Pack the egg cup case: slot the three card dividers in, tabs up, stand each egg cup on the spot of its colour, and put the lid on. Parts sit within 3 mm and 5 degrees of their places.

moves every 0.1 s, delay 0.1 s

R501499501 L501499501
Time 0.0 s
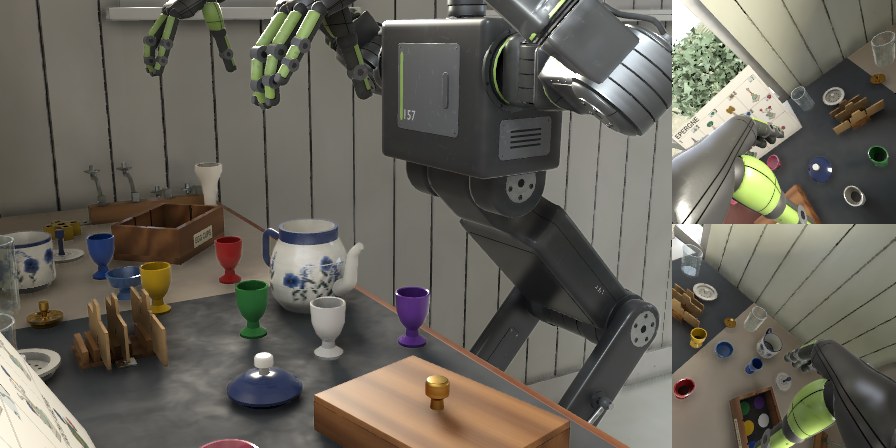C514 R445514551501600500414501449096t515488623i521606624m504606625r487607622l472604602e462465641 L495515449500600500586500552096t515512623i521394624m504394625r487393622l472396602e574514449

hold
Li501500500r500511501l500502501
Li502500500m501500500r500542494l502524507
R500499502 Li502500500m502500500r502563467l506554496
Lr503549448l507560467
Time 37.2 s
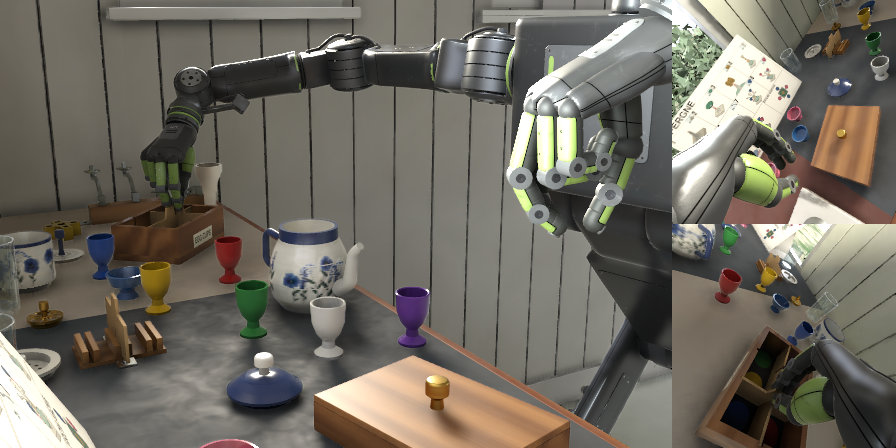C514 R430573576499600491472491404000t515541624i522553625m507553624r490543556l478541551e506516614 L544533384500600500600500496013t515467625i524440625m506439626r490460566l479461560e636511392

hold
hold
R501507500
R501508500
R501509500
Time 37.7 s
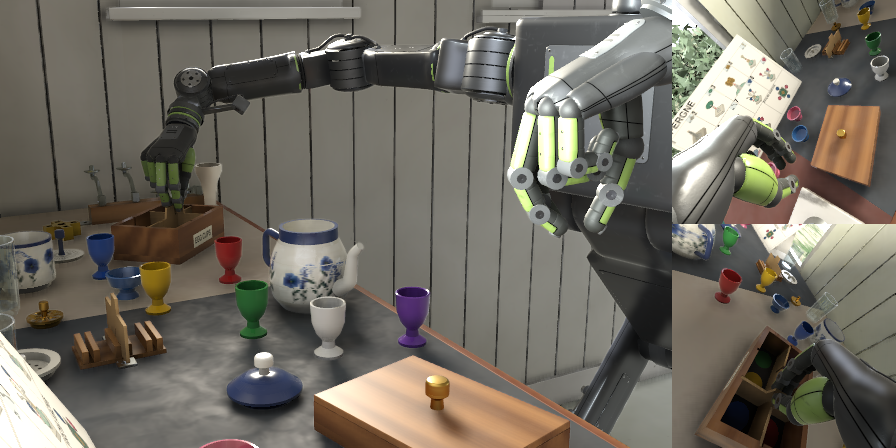C514 R430573576499600491472491404000t515541624i522553625m507553624r490543556l478541551e506516614 L544533384500600500600500496013t515467625i524440625m506439626r490460566l479461560e636511392

R501510500
Rt504530485m498487493
hold
hold
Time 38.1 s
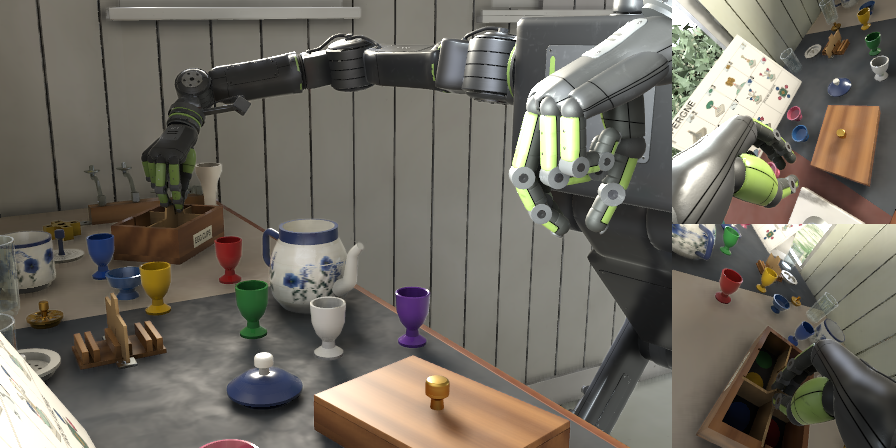C514 R430573576498600491473491404000t514541624i522553625m503553624r490543556l478541551e506516614 L544533384500600500600500496013t515467625i524440625m506439626r490460566l479461560e636511392

hold
R499507501t504523490i499488495m504490495
R499504501t501508498i500496499m502497499
Rt500499500i499501500m499501500
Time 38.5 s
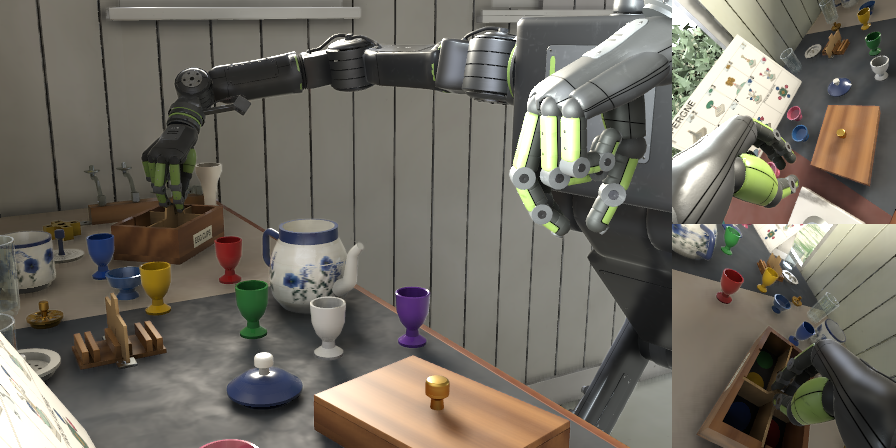C514 R430573576499600491473491404000t514541624i523553625m504554624r490543556l478541551e506516614 L544533384500600500600500496013t515467625i524440625m506439626r490460566l479461560e636511392

R500503500t499497500i499503500m497502500
R500496500
R500486497i500501500m499501500
R502481482500502500500t500499500i500502500m500502500r500499502l500499501
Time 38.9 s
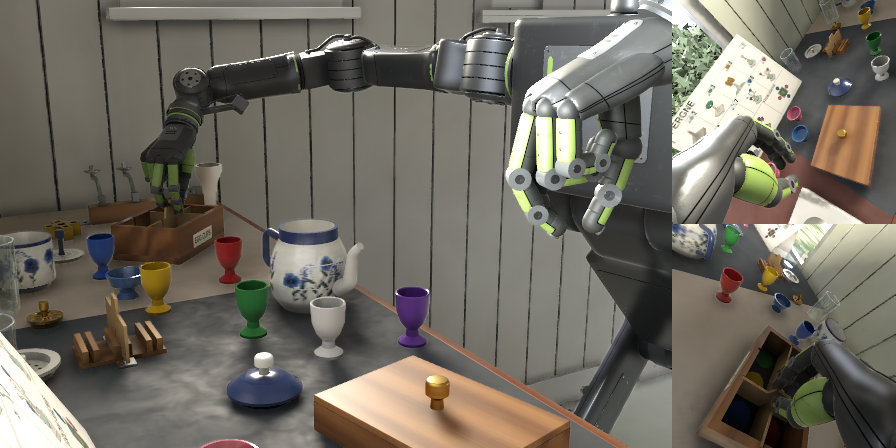C514 R430573576499600492473492404004t513537624i522556625m501556624r490543556l478541551e506516614 L543533384500600500600500496013t515467625i524440625m506439626r490460566l479461560e636511392

R503482464500504500500m501499500
R504485451500507500500t501502499i500501500l500500501
R504490447500510500500t501500500i501501500m502500501r500499502l501499503
R504492446500512501500t501499500m502502501r500499504
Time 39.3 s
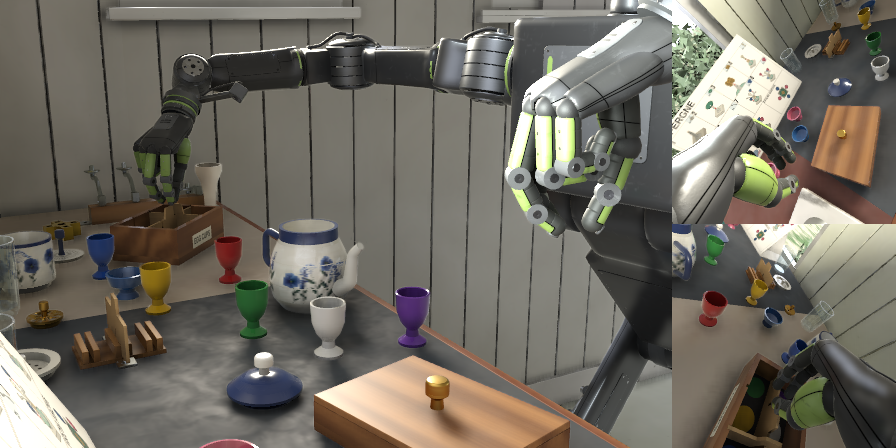C514 R431567560499600493465493407005t514536624i522557625m502555624r490542558l478541552e506516614 L544533384500600500600500496013t515467625i524440625m506439626r490460566l479461560e636511392

R504494447500512501500i501501500m503503500r500500504l501498503
R504495447500513500500t501499500m502502500r500500504l501498503e488492486
R503495447500513500500m502501500r500500502e485490482
R503495446500513500500r500500502l500500502e482489478
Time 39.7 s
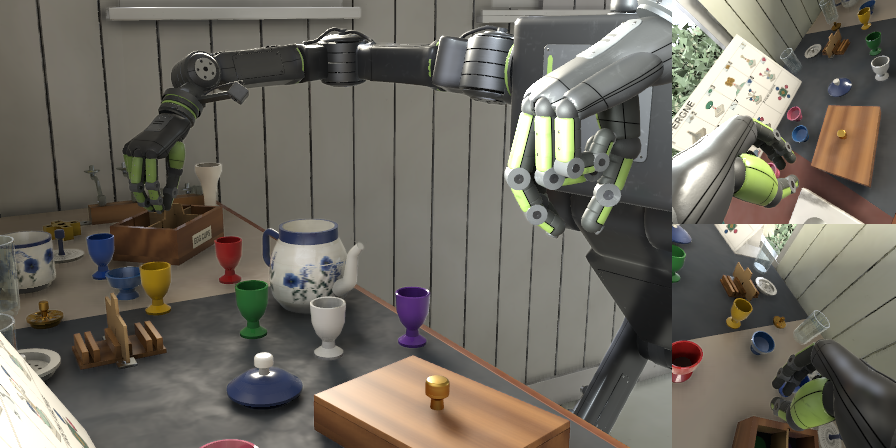C514 R432565537497600494449493415008t515535624i523558625m505558625r490541563l479538557e503514610 L543533384500600500600500496013t515467625i524440625m506439626r490460566l479461560e636511392

R504497447500513500500r500500502e481488474
R504497447500513501500
R504497446500513501500l501501501
R504497447499513500500r500499501
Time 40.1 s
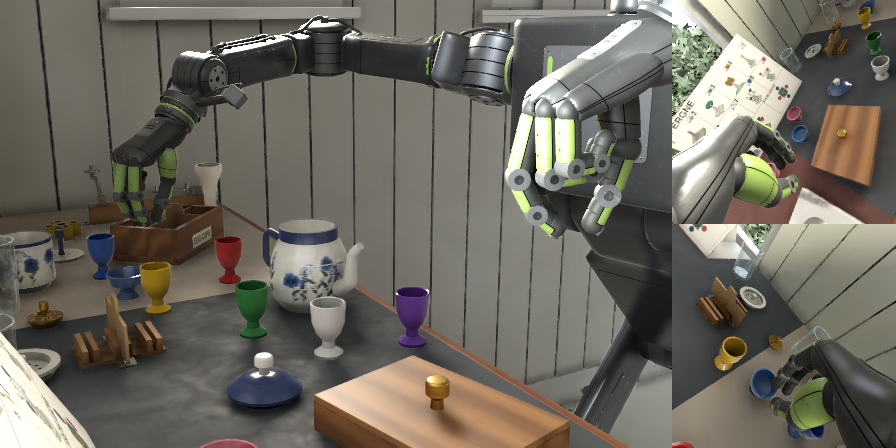C514 R433564513495600495434493426008t515535624i523559625m506558625r490541565l478538558e494508599 L543533384500600500600500496013t515467625i524440625m506439626r490460566l479461560e636511392

R504497447499513500500l500501501
R503497447500513500500l500500501e484486452
R503497446500513500500e486487446
R503496447500513501500e490491446
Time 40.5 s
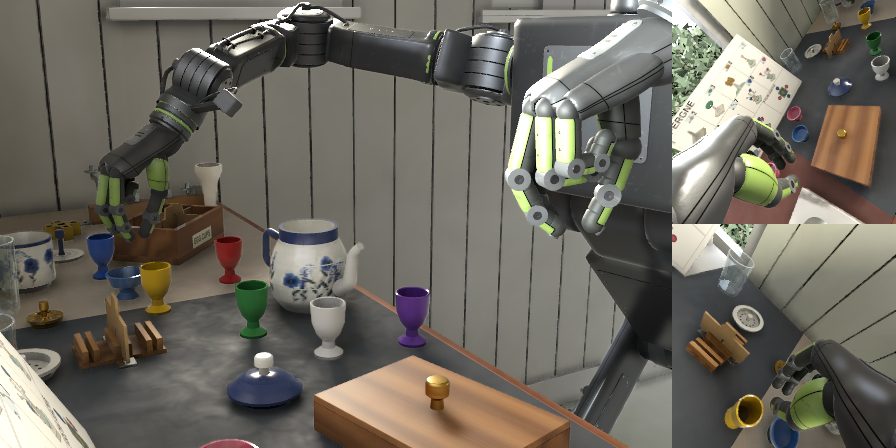C514 R435563490495600496421493439008t515535624i523559625m506558625r490540566l479539559e487503580 L543533384500600500600500496013t515467625i524440625m506439626r490460566l479461560e636511392

R504497448500512501500e493495443
R504498448500510500500e497497442
R503499452499507500500e501499447
R502507466e502504462
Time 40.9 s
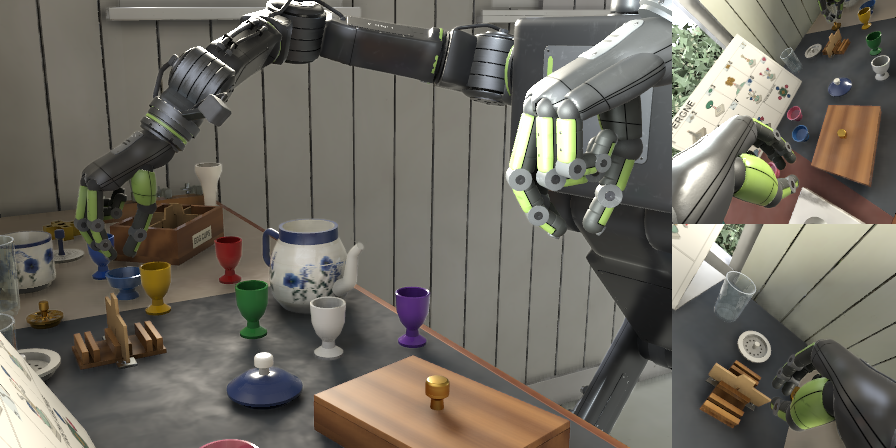C514 R436563467494600497412494453008t515535624i523559625m506558625r490540566l479539560e484500555 L544533384500600500600500496013t515467625i524440625m506439626r490460566l479461560e637511392

R501514483e500510477
R501510495
hold
hold
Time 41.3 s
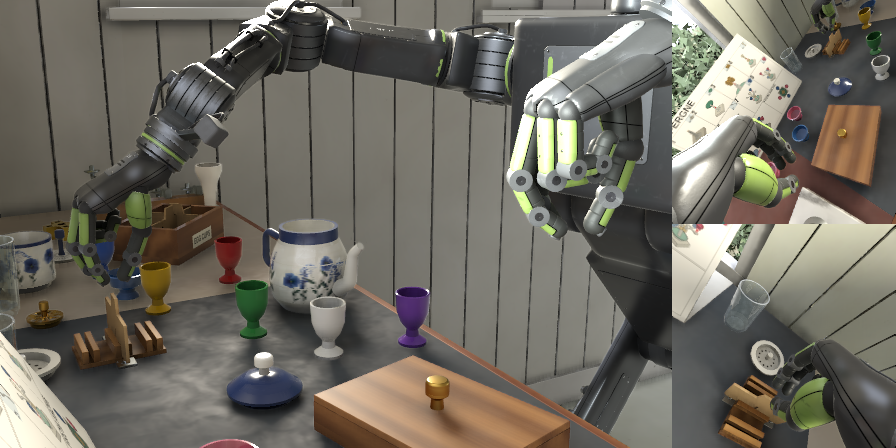C514 R437567459494600497411493454008t515535624i523559625m506558625r490540566l479539560e484502544 L544533384500600500600500496013t515467625i524440625m506439626r490460566l479461560e637511392

hold
R500499501
hold
R500502501t500498500i501502500m500502500
R499507501
